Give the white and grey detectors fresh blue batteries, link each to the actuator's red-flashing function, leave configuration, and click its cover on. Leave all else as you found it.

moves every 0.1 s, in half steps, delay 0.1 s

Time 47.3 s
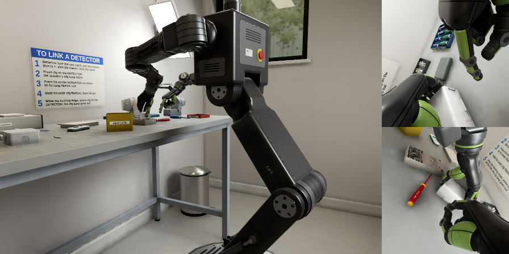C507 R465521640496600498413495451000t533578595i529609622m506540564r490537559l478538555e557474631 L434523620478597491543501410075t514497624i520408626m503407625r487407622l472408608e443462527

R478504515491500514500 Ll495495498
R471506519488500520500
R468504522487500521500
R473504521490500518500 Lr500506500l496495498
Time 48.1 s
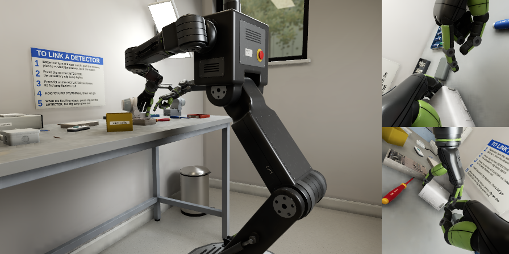C507 R455523646474596486417471453000t533578595i529609621m506540564r490537559l478538555e548480627 L434523620478597491543501410075t515498624i521408626m504407625r487407622l468399604e443462527

Ll504502501
R502500496
R496514484500504500500
R493530473500506500500 Ll500502501
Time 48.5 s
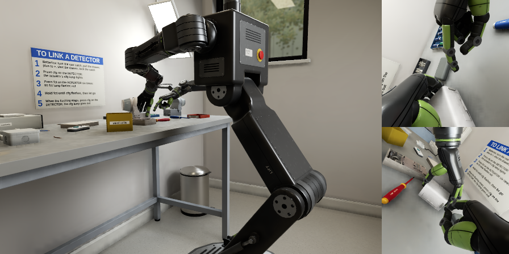C507 R455523646474596486416471453000t533578595i529609621m506540564r490537559l478538555e549481627 L434523620478597491543501410075t515498624i521408626m504407625r487407622l472400605e443462527

R494540465501508499500e516518496
R491540464501508499500
R486532471 Lt505453492l498498499
R482520481
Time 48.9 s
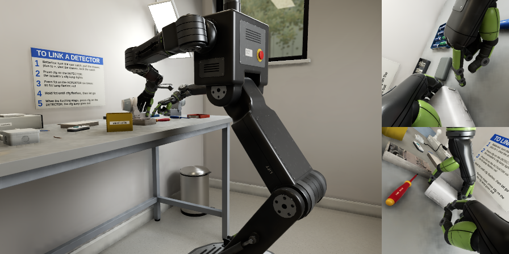C507 R453532639474596488414472458000t533578595i529609621m506540564r490537559l478538555e551485625 L434523620478597491543501410075t515498624i521408626m504407625r487407622l472402606e443462527

R482510487
R483506488500502500500
R485502490
R486500491
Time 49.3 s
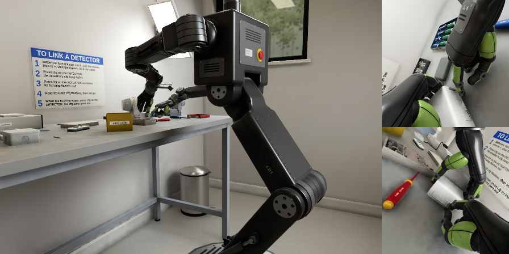C507 R449535637474596488414471459000t533578595i529609621m506540564r490537559l478538555e548486624 L434523620478597491543501410075t515498624i521408626m504407625r487407622l471401605e443462527

R490498493i500501500
hold
R496500496i500505498
Ri499505498
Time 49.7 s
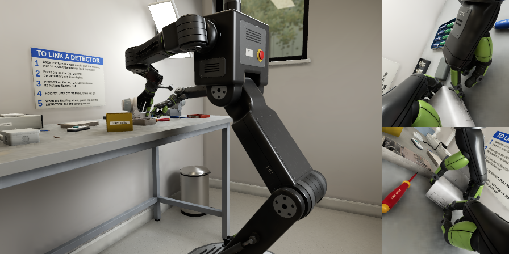C507 R448535636474596487414471459000t533578595i529606623m506540564r490537559l478538555e547486624 L434523620478597491543501410075t515498624i521408626m504407625r487407622l471401605e443462527

Ri499506498
R497492494i499507498 Ll500499500
R497482497i499508497
R496474498 Li500526499l501502501
R494472500 Ll501500500
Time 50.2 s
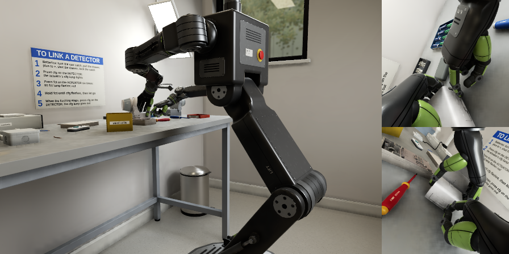C507 R448532636474596488413472459000t533578595i528606623m506540564r490537559l478538555e547485624 L434523620478597491543501410075t515498624i521408626m504407625r487407622l471401605e443462527

R493476504i501510496
R491480508i501511496 Ll501502501
R490486510i501511496
R488488511i501511495
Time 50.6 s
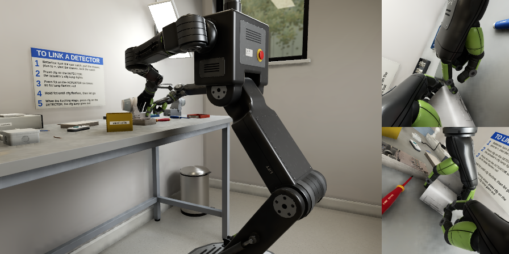C507 R447530638475596488414472458000t533578595i530607622m506540564r490537559l478538555e545483625 L433523620478597491543501410075t515497624i521408626m504407625r487407622l472402606e443462527

Ri499511495 Lt506453491l498498499
R496490504i498512495
R511492500i497511496 Lt504454492l500503501
R527492496501502499500 Lr501506500l499500500
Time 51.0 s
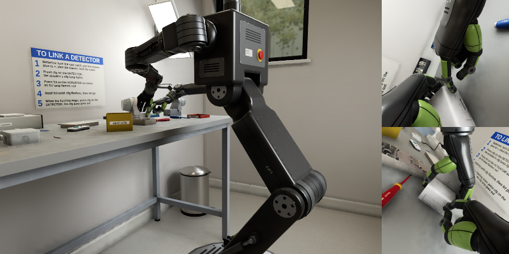C507 R447529639475596488414472458000t533578595i532610621m506540564r490537559l478538555e544483624 L433523620479597490543501410075t516497624i520407626m504407625r487407622l472402606e443462527

R529490484507502487500i496508497
R523488472510502476500i498499501 Lm501514499l498499500
R513486468513500473500i500493503e497464514 Ll498499500
R506490469512500475500i501491503
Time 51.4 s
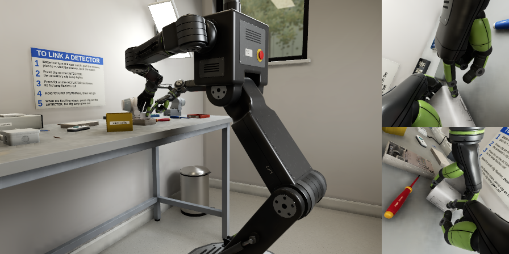C507 R453528636486599494411485457000t533578595i528617619m506540564r490537559l478538555e550480627 L434523620478597491543501410075t515497624i520408626m504407625r487407622l472404607e443462527

R493494476507500485500i501495502 Ll498498499
R483500483i500498501
R486508491
R496518496
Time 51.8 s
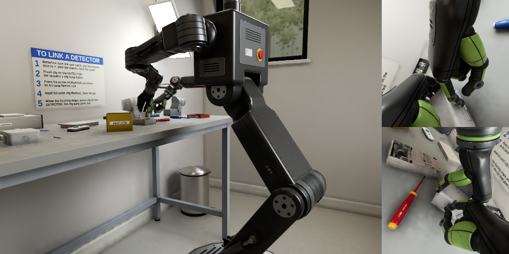C507 R451528632496600498410495457000t533578595i529608622m506540564r490537559l478538555e546476628 L434523620478597491543501410075t515497624i520408626m504407625r487407622l472404607e443462527

R504524499
R507528502i500503499
R508538500i500502499
R510546499
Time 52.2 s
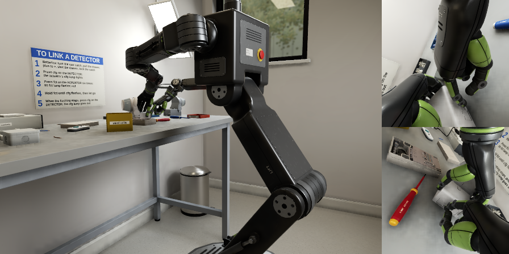C507 R452530633492600496410491457000t533578595i530613620m506540564r490537559l478538555e547479627 L434523620478597491543501410075t515497624i520407626m504407625r487407622l472404607e443462527

R510554499
R510560499
R511558497i497494503
R511552495
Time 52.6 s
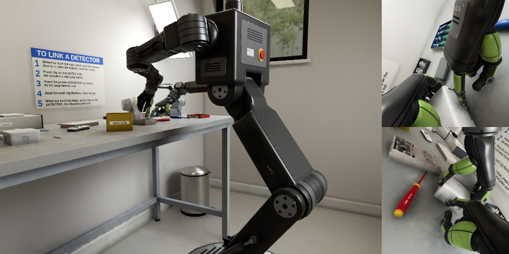C507 R454533634487599494411486457000t533578595i533624614m506540564r490537559l478538555e550481627 L434523620478597490543501410075t515497624i520407626m504407625r487407622l472404607e443462527

R513546496i495486507
R514542497i495482509
R521536502i495479511
R528534506i495474512
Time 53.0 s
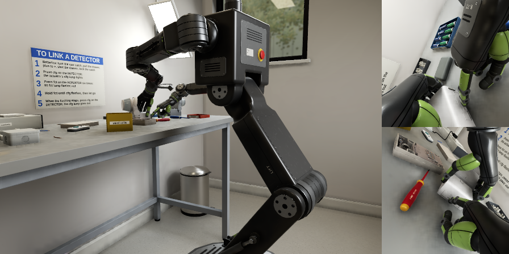C507 R456535634488599494411486457000t533578595i530631610m506540564r490537559l478538555e552482627 L434523620479597491543501410075t515497624i520407626m504407625r487407622l472404606e443462527

R535530511i496471514
R537522512i498474511
R542520518i499472512
R539518518i499469513
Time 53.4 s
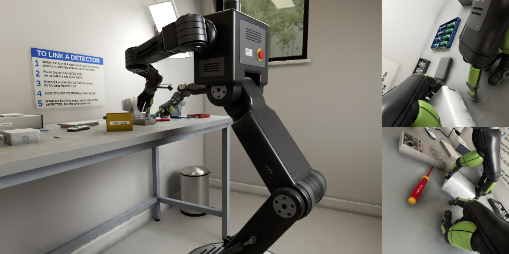C507 R460536636490599495410489457000t533578595i528627612m506540564r490537559l478538555e555482628 L434523620479597491543501410075t516497624i521407626m504407625r487407622l472404606e443462527

R527508510i499467513e505484509
R514496503i498466512
R506488500i498467510
R504482499i498470507
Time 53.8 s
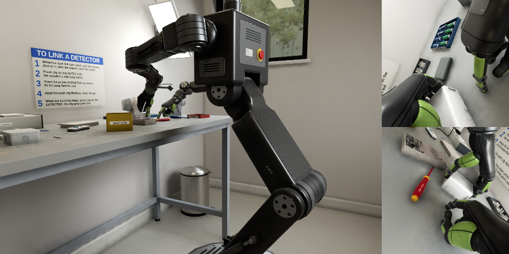C507 R463533637492600496410491457000t533578595i528611621m506540564r490537559l478538555e558479629 L434523620478597491543501410075t515497624i521407626m504407625r487407622l472403606e443462527

R506474500i498475504
R507466502i498483501
R510458504i501508499 Lt504454491l497498499
R513460505i502520497
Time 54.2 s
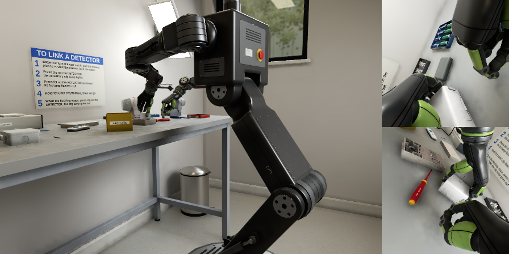C507 R465526638495600498410495457000t533577595i526586626m506540564r490537559l478538555e559475631 L434523620478597491543501410075t515497624i521407626m504407625r487407622l472403606e443462527

R508474503i502521497
Ri501513497
Ri501508498
R500498497
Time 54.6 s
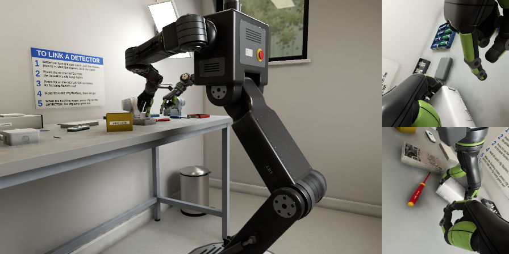C507 R466522639495600498410495457000t533577595i529608622m506540564r490537559l478538555e560474631 L434523620478597491543501410075t515497624i521407626m504407625r487407622l472404606e443462527

R499498499i500502499
R490500510496500507500
R478504518493500515500
R471506525490500521500
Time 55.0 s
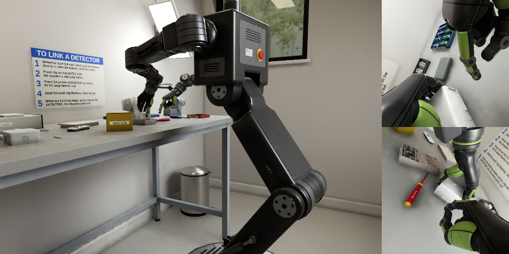C507 R464523640492600496410491457000t533577595i529610621m506540564r490537559l478538555e559474631 L434523620478597491543501410075t515497624i521407626m504407625r487407622l472404606e443462527

R468504528488500522500
R471506525491500520500
R477504519494500517500
R489502508
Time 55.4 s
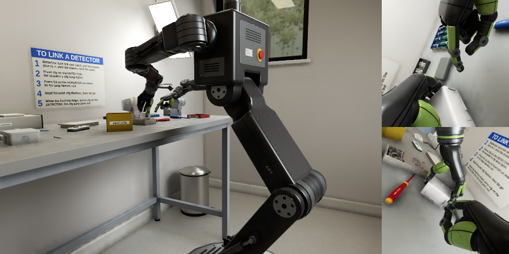C507 R457524646476596488413474458000t533577595i529610621m506540564r490537559l478538555e554479629 L434523620478597491543501410075t515497624i521407626m504407625r487407622l472403606e443462527

R497500500
R500498497500502500500
hold
R501498499500500500500
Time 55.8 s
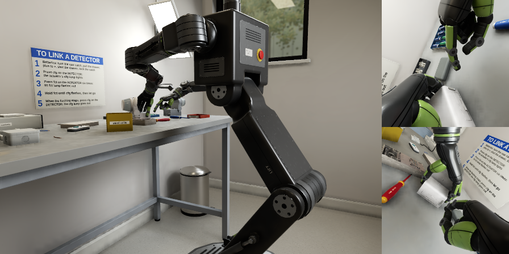C507 R456524647474596488414471459000t533577595i529610621m506540564r490537559l478538555e552480628 L434523620478597491543501410075t515497624i521407626m504407625r487407622l472403606e443462527

hold
hold
R495500477506500492500
R490502457509500483500
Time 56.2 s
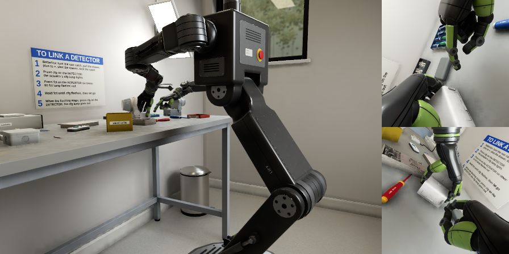C507 R456525645476597489413474458000t533577595i529610621m506540564r490537559l478538555e552480628 L434523620478597491543501410075t515497624i521407626m504407625r487407622l472403606e443462527

R487504446510500479500e487480507
R486506445512500478500
R485504453510500482500
R485502461506498486500
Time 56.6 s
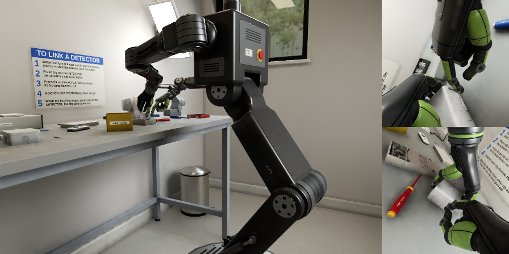C507 R454526636490599496410490457000t533577595i529610621m506540564r490537559l478538555e550477629 L434523620478597491543501410075t515497624i521407626m504407625r487407622l472403606e443462527

R484502474
R482504484501500499500 Lt503454492l498498499
R487510493
R493516496
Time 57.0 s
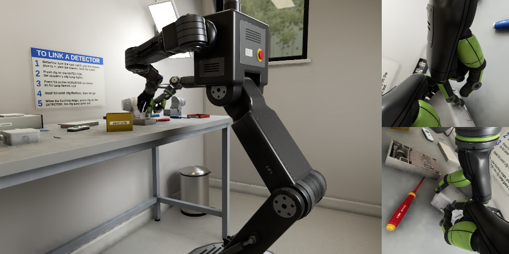C507 R451527631495600498410495456000t533577595i529605623m506540564r490537559l478538555e546476628 L434523620478597491543501410075t515497624i521407626m504407625r487407622l472403606e443462527

R500524497
R504528499i500506498
R508538500i500507498
R508548500
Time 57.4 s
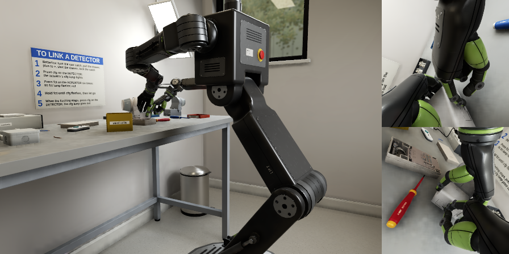C507 R451530632492600496410491456000t533577595i530609621m506540564r490537559l478538555e547478627 L434523620478597491543501410075t514497624i520407626m504407625r487407622l471403606e443462527

R509556497i499504499
R507560496i497501500
R509560495i496499501
R509554495i495493503
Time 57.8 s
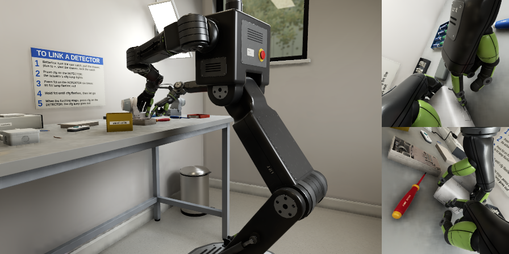C507 R453533634487599494411486457000t533577595i532623615m506540564r490537559l478538555e549481626 L433523619478597490543501410075t512497624i520407626m503407625r487406621l471402606e443462527

R511546497i495487506 Lt507454492l499498499
R513542499i494484508
R520538503i495483510
R527534508i495476512 Lt508454492r500507501l498498499
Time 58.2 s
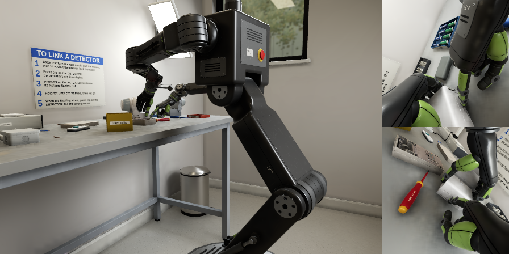C507 R455535634487599494411486456000t533577595i531629611m506540564r490537559l478538555e550482627 L433523619478597491543501410075t513497624i520407626m504407625r487406621l471401605e443462526

R532528513i496471514
R538524516i496466516
R541526516i496464516
R539526518i496462515e514488509
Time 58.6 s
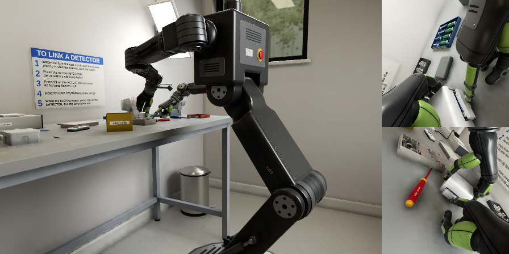C507 R459535636489599495411487456000t533577595i529630610m506540564r490537559l478538555e554482628 L433523619478597491543501410075t514497624i521408626m504407625r487406622l471401605e443462527

R525516512i496461515
R513502505i496461513 Lm501513499r500506500l499499499
R501488499i497471508 Lr500505500l502503501
R503482500i498477506 Lm500514499r500505500l500499500
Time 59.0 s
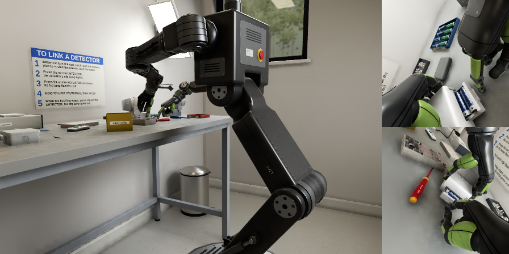C507 R462532637491599496411490457000t533577595i528607622m506540564r490537559l478538555e557479629 L434523620478597491542501409075t515498624i521408626m504407625r487407622l471401605e443462527

R504476502i499485503 Lr500506500l498499500
R507466504i500494501
R510458504i502512498
R513458505i502517496 Ll499497499
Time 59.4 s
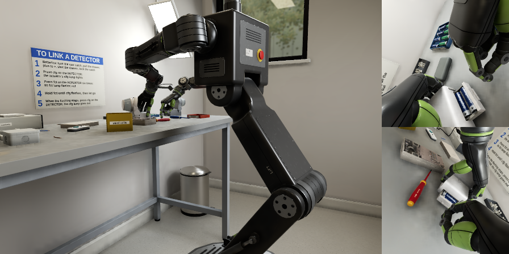C507 R463527638495600498410494456000t533577595i526590626m506540564r490537559l478538555e557476630 L434523620479597491542501409075t515498624i521408626m504408625r487407622l470400605e443462527

R510474502i502516496
Ri501509497 Ll502502501
hold
Ll502503501
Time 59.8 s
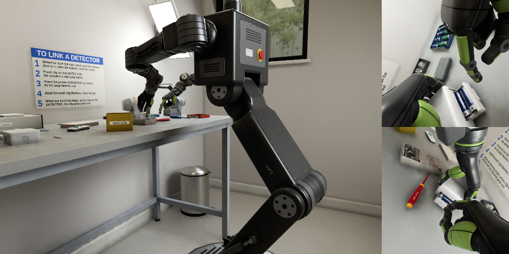C507 R465522638495600498410494456000t533577595i529609621m506540564r490537559l478538555e559474632 L434523620479597491542501409075t515498624i521408626m504408625r487407622l471401605e443462527

Ri500501500 Lr501506500l498498499
hold
R492504494 Ll498495497
R478514488 Ll502500500
R471520484 Ll502499499
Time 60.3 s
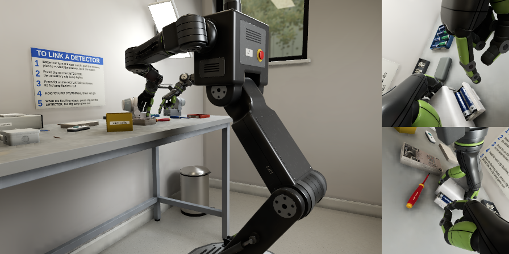C507 R464523638495600498410494456000t533577595i529610621m506540564r490537559l478538555e557475631 L434523620479597491542501409075t515498624i521408626m504407625r487407622l470398603e443462527

R469518482
R473512484 Ll501502501
R478504485 Ll500504502
R483508488
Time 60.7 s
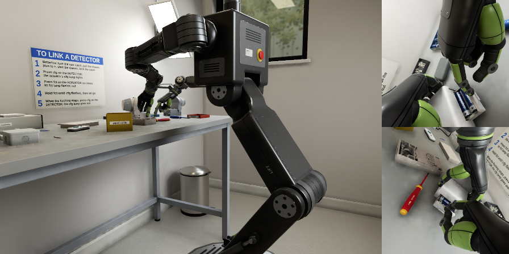C507 R458526635495600498410494456000t533577595i529608622m506540564r490537559l478538555e553476630 L434523620479597491542501409075t515498624i521408626m504407625r487407622l472401605e443462527

R493516496 Ll498499499
R501524499
R507528502 Ll497499499
R511536503
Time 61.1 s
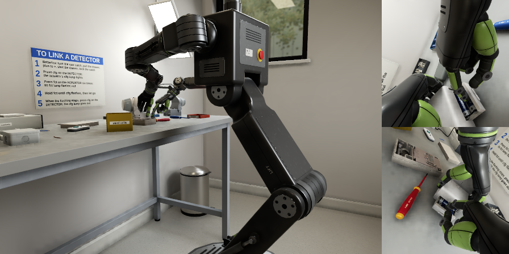C507 R456528634494600497410493456000t533577595i529613620m506540564r490537559l478538555e551477629 L434523620479597491542501409075t515498624i521408626m504407625r487407622l472403606e443462527

R511544503i499495502
R513552502i498491504e494508497
R513556502i498487506
R517556503i497482509
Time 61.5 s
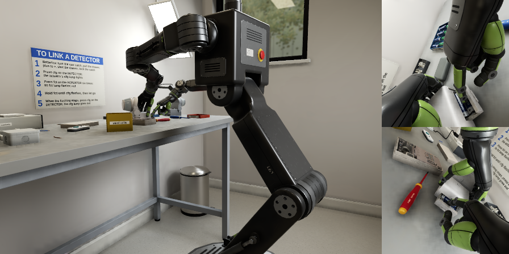C507 R457531635489599495411488457000t533577595i531625613m506540564r490537559l478538555e552479628 L434523620478597491542501409075t515497624i521408626m504407625r487407622l472403606e443462527

R520554503i496474512
R521550505i496473514
R525546506i496470516
R531540509i496462518
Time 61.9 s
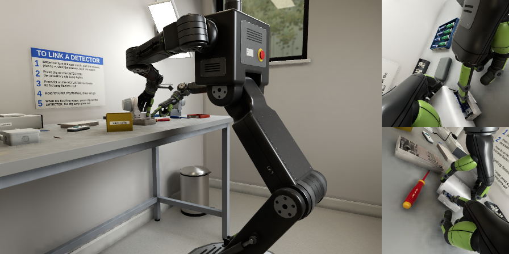C507 R458534636486599494411485457000t533577595i531634607m506540564r490537559l478538555e554481628 L434523620478597491542501409075t515497624i521408626m504407625r487407622l473403606e443462527

R537536512i496458519
R532528511i496455520
R520518506i496454518
R508506500i496454515
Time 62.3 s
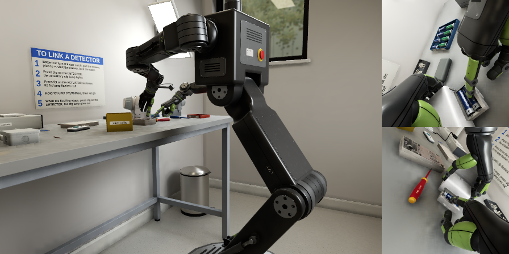C507 R462533637487599494411485457000t533577595i530629611m506540564r490537559l478538555e558480629 L435523620478597491542501409075t516497624i521408626m504407625r487407622l474403606e444462527

R507498502i496455514
R511490503i497458511
R517482506i497461509
R524474510i498465506 Lt501453491m501513499r501507500
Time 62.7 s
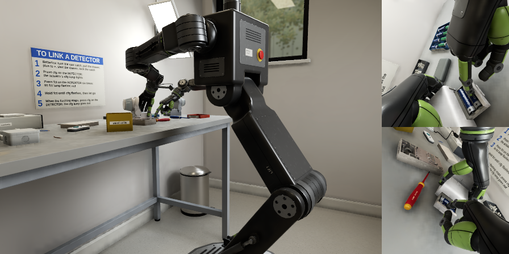C507 R460529636491599495410490457000t533577595i528614620m506540564r490537559l478538555e556478630 L435523620479597491541500409075t518498624i521408626m504408625r488408622l473404606e444462527

R527466513i498468504 Li499525499m500512499r500506500l499504502
R520474509i499488501
R503480500i501515499
Ri502520498
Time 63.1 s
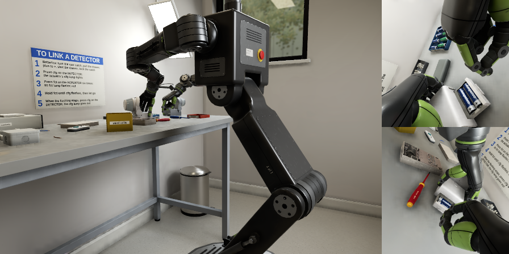C507 R465523639494600498410494456000t533577596i527584626m506540564r490537559l478538555e559474631 L436523621479597490542500409075t519498624i521408626m504408625r487409622l474406607e444462527

R499498496i501518497
Ri501511497
Ri501508497
R501494499
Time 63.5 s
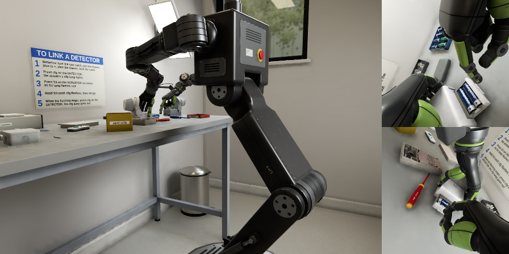C507 R465522638495600498410494456000t533577595i528604623m506540564r490537559l478538555e559474631 L435523621479597491542500409075t519498624i521408626m504408625r487409622l474406607e443462527

R500484497
R499482499
R499488499
hold
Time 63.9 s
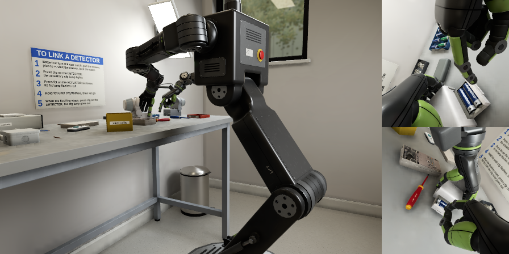C507 R465520639495600498410495456000t533577595i529609621m506540564r490537559l478538555e559473632 L435523621479597491542500409075t519498624i521408626m504408625r487409622l474406608e443462527

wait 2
Rt500499502i499500500
Rt499485515i496500501m500500501r500500501 Lm500513499l498501500
Rt494456530i491498502m500501505l501500501
Rt487429528i489496502m501500506r500502505l501500502
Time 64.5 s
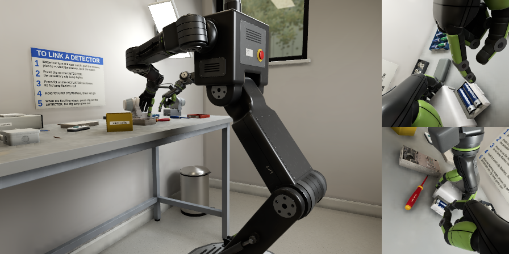C507 R465520639495600498410494456000t533574599i528610621m506540564r490537559l478538555e559473632 L435523621479597491542500409075t519498624i521408626m504408625r487409622l474407608e443462527

Rt486429513m501502508r500501504l501501504 Ll497501500
Rt488452499i495498501
Rt493476495m500503504r500500502
Li500526498l496497499
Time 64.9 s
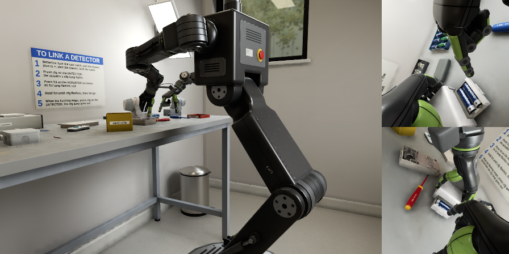C507 R465520639495600498410494456066t517494625i516606623m507542573r490538563l479539558e559473632 L435523621479597491542500409075t519498624i521408626m504408625r487409622l474411609e443462527

Rr500501501l500500501
Rr500501501
hold
Rr500501501
Rr500501501
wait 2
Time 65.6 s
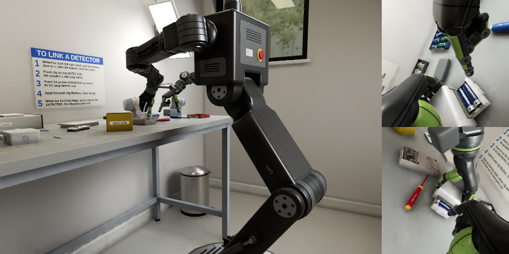C507 R465520639495600498410494456072t515488623i515606624m506544575r490540566l478539559e559473632 L435523621479597490542500409075t519497624i521408625m504408625r487409622l474411609e443462527

L500496497i501526499l495496499
hold
R500498497
hold
hold
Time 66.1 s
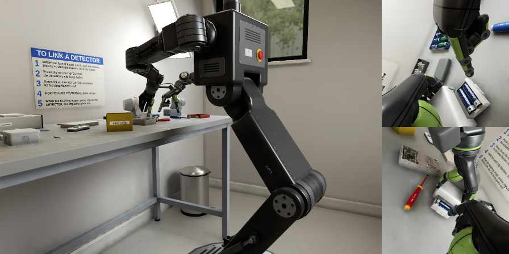C507 R465520639495600498410495456072t515488623i515606624m506544575r490540566l478539559e559473632 L435523621479597490543500410075t518497624i521408625m504408625r487408622l473409608e444462527

L502496496500500500500
hold
hold
hold
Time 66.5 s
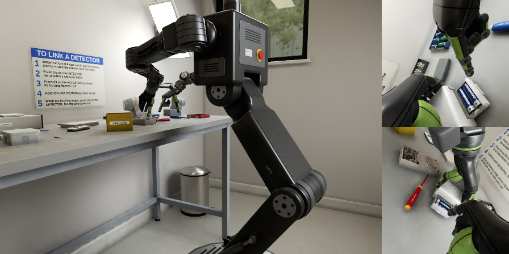C507 R465520639495600498410495456072t515488623i515606624m506544575r490540566l478539559e559473632 L435523620479597490542499409075t518497624i521408625m504408625r487408622l473408608e444462527

Lt500464496i500520500m501510499r500505500l497499500
Lt500488500i500507500m500503500r500502500l499500500
Lt500501500i500499500m500499500r500499500l500499500
Lt500503500i500497500m500497500r500497500l499497499
Lt500504500i500495500m500495500r500495500l499496498
Lt499515498i500488499m500487500r500489500l498487494
